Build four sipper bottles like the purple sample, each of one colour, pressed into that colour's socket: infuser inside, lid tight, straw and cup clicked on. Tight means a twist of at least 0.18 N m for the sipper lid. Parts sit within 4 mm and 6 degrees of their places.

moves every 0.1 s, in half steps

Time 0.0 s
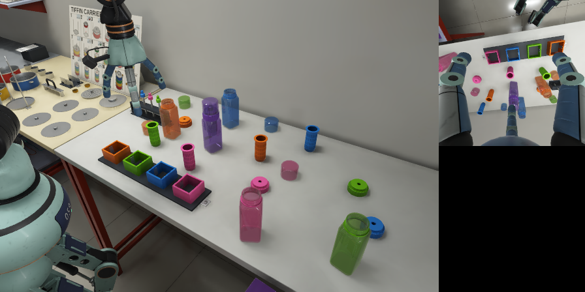C536 R442587431500600499473501596142t500418647i571541647m429541647e359506414

Rt500501500i499500500m501500500
R501494512t500512500i490494500m510494500
R502488532
R504496558t500510499i491495499m509495499
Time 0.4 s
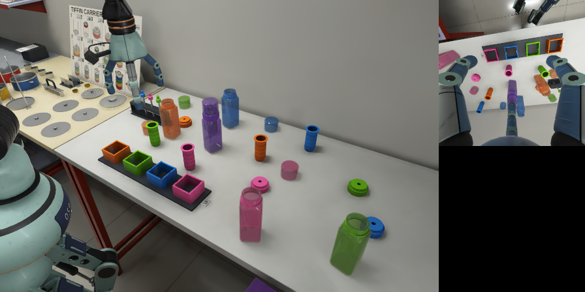C536 R442585436500600499473501596126t500429647i561535647m439535647e359506414

R505514582t500507499i491495499m509495499
R507530596t500506500i490495500m510495500
R507538598t500506500i490494500m510494500
R507540596t500506500i489494500m511494500
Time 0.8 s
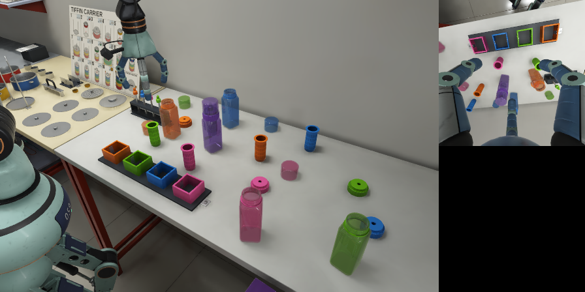C536 R444592456500600498473502596104t500437647i550529647m450529647e367507417

R506542594t500507500i490494500m510494500
R508544594t500508500i490494500m510494500
R508546594t500508500i491495500m509495500
R508546592t500509500i496497500m504497500
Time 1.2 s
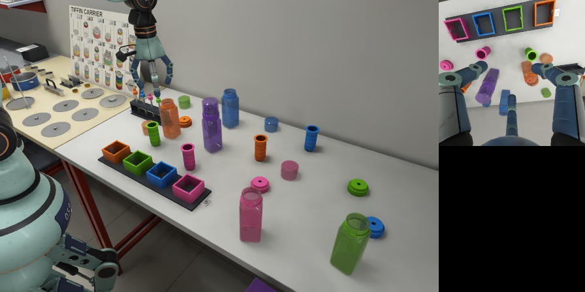C536 R445602477500600498473501596080t500447646i539523647m461523647e378510426

R506550592t500509500i496498500m504498500
R506552590t500510500i498499500m502499500
R508556588t500504500i492496499m508496499
R506558574t500513498i480489495m520489495
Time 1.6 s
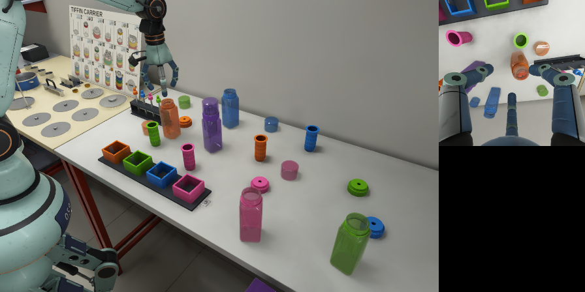C536 R446613496500600499473501596065t500456646i534520646m466520646e388517438

R504558554t500505499i495497499m505497499
R503542530t500500501i506503501m494503501
R501518510t500495501
R500502500502500500500t500497501
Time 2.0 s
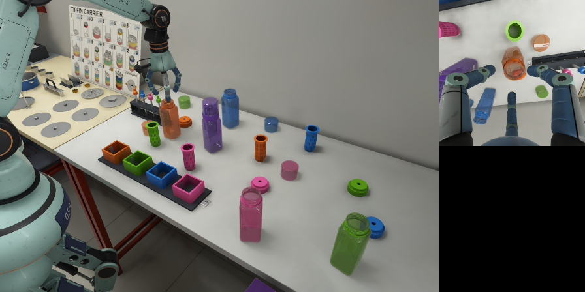C536 R446620502500600499473501596064t500458647i534520646m466520646e392521444

hold
hold
R498514502
R496536504
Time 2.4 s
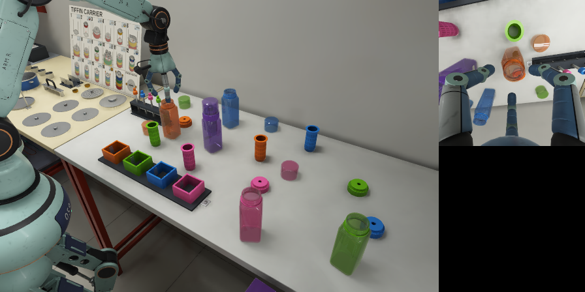C536 R446622502500600500473500596067t500458647i536521646m464521646e392521444

R497548506
R498546504
R500532500
hold
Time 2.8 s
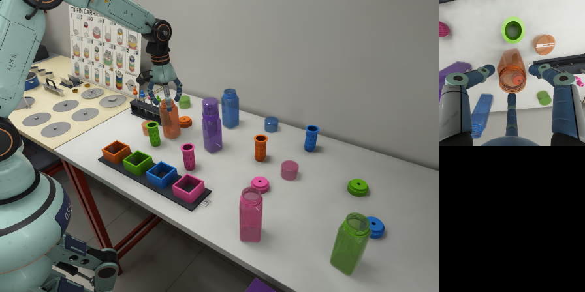C536 R445631503500600500473500596067t500458647i536521646m464521646e395524447

hold
R500500500t500501500i499499500m501499500
Rt500512500i490494500m510494500
Rt500512500
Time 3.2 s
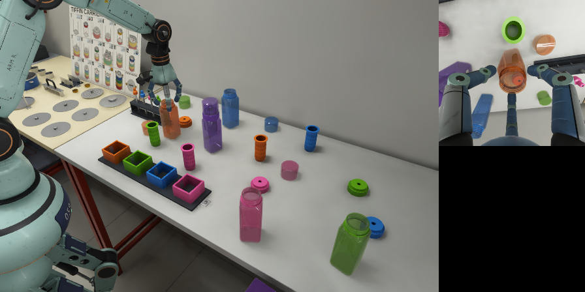C536 R445631503500600500473500596056t500465647i531518647m469518647e395524447

Rt500513500i490494500m510494500
Rt500502500i496498500m504498500
Rt500508498i490494497m510495497
Rt500518492i478488489m522488489
Rt500527487i468482481m531482481
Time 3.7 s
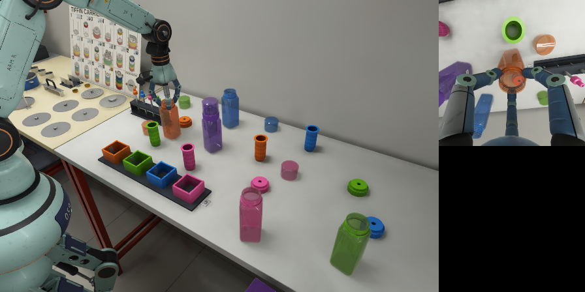C536 R445631503500600500473500596040t500472646i525514646m476514646e395524447

Rt500526487i469482481m531482481
R500480500
R500448500500502500500
R498420498t500524488
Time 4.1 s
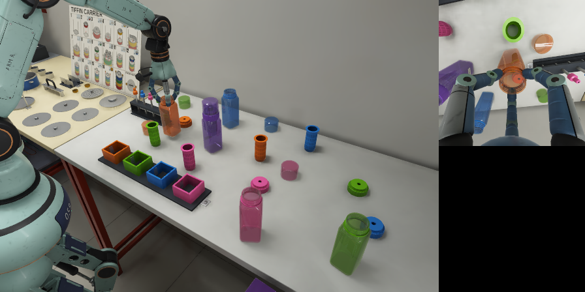C536 R446626503500600500473500596039t500474646i524515646m476514646e393522445

R496406496500504502500
R487400491
R474404483500502500500
R454422467500502500500
